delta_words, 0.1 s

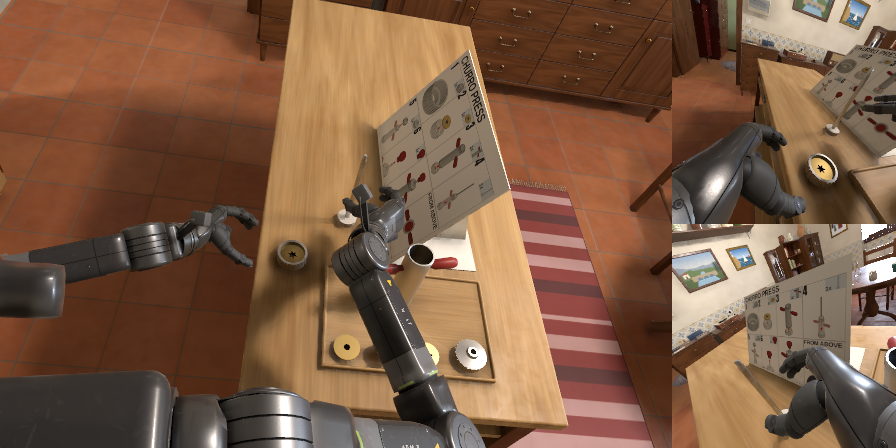R 190 751 667, -30 50 81, 93 -2 36, 62, tips 15 8 125, 24 85 126, 6 86 125, -10 41 66, -21 39 60. L -29 837 597, 77 64 3, 4 0 -100, 78, tips 15 0 124, 23 -93 126, 6 -93 125, -10 -40 66, -21 -39 60. Base. Camera 888, 13 78 62, 99 -17 0

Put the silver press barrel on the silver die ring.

R right 8 up 23 away 2 tipnear 5 ccw 16 tipright 4 open 2t500499500i500501500m500501500r500500499l500500500 L right 20 down 5 away 2 tipaway 0 close 1t500500500i500500500m500500500r501500500l500500500 B500500500
